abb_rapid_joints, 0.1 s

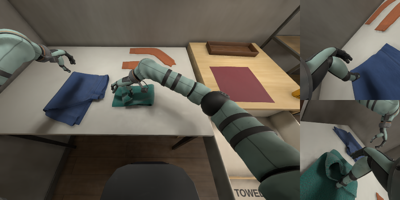R joints 79 18 -53 74 103 -64 -16, 534 145 804, 0 22 -97, 0 97 22, 81, tips 13 -10 103, 18 88 105, 3 90 106. L joints 52 75 -21 92 85 -77 46, 633 407 892, 9 0 -100, -100 1 -9, 44, tips 13 -11 104, 18 -68 105, 3 -68 105. Torso joints 140. Base. Head 0 42. Camera 214 2 1233, 54 0 -84, 0 -100 0
T_ROB_R: MoveAbsJ [78.8,18.2,-52.7,73.7,102.6,-64.2,-16.5], vmax, fine, tool0;
T_ROB_R: g_MoveTo 80.6;
T_ROB_R: Set_thumb [12.7,-10.1,103.3];
T_ROB_R: Set_index [17.7,87.9,104.7];
T_ROB_R: Set_middle [3.1,89.7,105.6];
T_ROB_L: MoveAbsJ [52.0,74.9,-21.0,92.1,85.2,-76.8,45.9], vmax, fine, tool0;
T_ROB_L: g_MoveTo 43.7;
T_ROB_L: Set_thumb [12.8,-11.5,104.1];
T_ROB_L: Set_index [17.9,-67.8,105.1];
T_ROB_L: Set_middle [3.5,-67.9,104.8];
Set_torso [140.2];
Set_base [0.0,0.0,0.0];
Set_head [-0.1,41.9];

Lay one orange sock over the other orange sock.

T_ROB_R: MoveAbsJ [79.2,16.7,-52.6,72.1,102.4,-63.6,-17.0], vmax, fine, tool0;
T_ROB_R: Set_thumb [12.8,-10.4,103.6];
T_ROB_R: Set_index [17.7,88.9,104.3];
T_ROB_R: Set_middle [3.2,89.9,105.6];
T_ROB_L: g_MoveTo 44.0;
T_ROB_L: Set_thumb [13.0,-11.1,103.8];
T_ROB_L: Set_index [17.5,-68.2,105.3];
T_ROB_L: Set_middle [3.4,-68.0,104.9];
Set_base [-0.1,0.0,0.0];
